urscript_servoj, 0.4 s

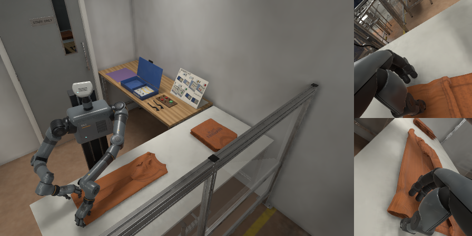R joints -6 40 10 120 89 -95 -62, 410 -273 830, 1 16 -99, 9 98 16, 47, tips 17 15 124, 26 79 124, 6 79 125, -15 78 121. L joints 79 -8 -71 40 75 -48 -2, 607 -252 826, -3 5 -100, -46 89 6, 46, tips 17 -15 123, 26 -78 125, 6 -78 125, -15 -79 121. Torso joints 605. Base. Camera 1544 -206 2195, -67 43 -60, 53 85 2
servoj([-0.0964, 0.6936, 0.1700, 2.0992, 1.5479, -1.6610, -1.0773]) # right
rq_move(130) # right
set_thumb([0.017, 0.015, 0.124]) # right
set_index([0.026, 0.079, 0.124]) # right
set_middle([0.006, 0.079, 0.125]) # right
set_ring([-0.015, 0.078, 0.121]) # right
servoj([1.3785, -0.1310, -1.2333, 0.6919, 1.3090, -0.8409, -0.0368]) # left
rq_move(132) # left
set_thumb([0.017, -0.015, 0.123]) # left
set_index([0.026, -0.078, 0.125]) # left
set_middle([0.006, -0.078, 0.125]) # left
set_ring([-0.015, -0.079, 0.121]) # left
set_torso([0.605])
set_base([0.000, 0.000, 0.0000])

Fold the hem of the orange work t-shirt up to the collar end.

servoj([-0.1023, 0.6879, 0.1590, 2.0863, 1.5355, -1.6512, -1.0955]) # right
rq_move(131) # right
set_index([0.027, 0.079, 0.124]) # right
set_middle([0.006, 0.078, 0.125]) # right
set_ring([-0.016, 0.079, 0.121]) # right
servoj([1.4046, -0.1361, -1.3127, 0.6660, 1.3954, -0.7977, -0.0415]) # left
set_index([0.026, -0.079, 0.125]) # left
